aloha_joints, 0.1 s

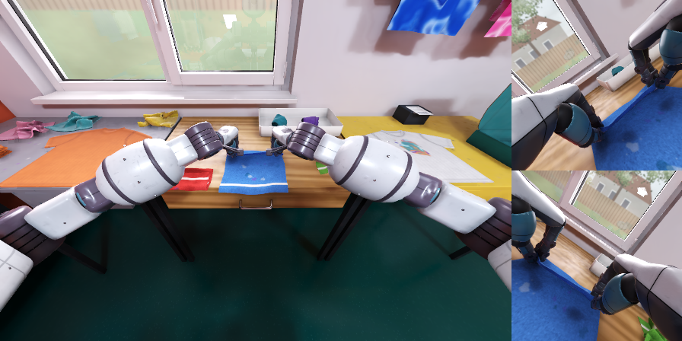R joints 97 42 -65 112 22 -66 60, 847 -85 806, 37 6 -93, 92 15 37, 0, tips 21 51 154, 30 66 155, 6 63 155. L joints 93 41 -60 111 22 -67 55, 852 93 802, 36 -5 -93, -92 16 -37, 0, tips 21 -46 154, 30 -61 154, 6 -59 154. Torso joints 266. Base. Head 0 42. Camera 266 0 1221, 74 0 -67, 0 -100 0
[1.621, 0.719, -1.052, 1.937, 0.382, -1.165, 0.961, 0.00, 0.021, -0.046, 0.154, 0.030, -0.061, 0.154, 0.006, -0.059, 0.154, 1.688, 0.738, -1.139, 1.952, 0.385, -1.157, 1.044, 0.00, 0.021, 0.051, 0.154, 0.030, 0.066, 0.155, 0.006, 0.063, 0.155, 0.266, 0.000, 0.000, 0.000, 0.001, 0.732]

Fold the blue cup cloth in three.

[1.548, 0.751, -1.044, 2.023, 0.239, -1.143, 1.027, 0.00, 0.023, -0.061, 0.150, 0.029, -0.054, 0.151, 0.006, -0.057, 0.152, 1.612, 0.773, -1.129, 2.040, 0.236, -1.137, 1.118, 0.00, 0.022, 0.063, 0.150, 0.029, 0.058, 0.152, 0.006, 0.058, 0.153, 0.266, 0.000, 0.000, 0.000, 0.001, 0.732]
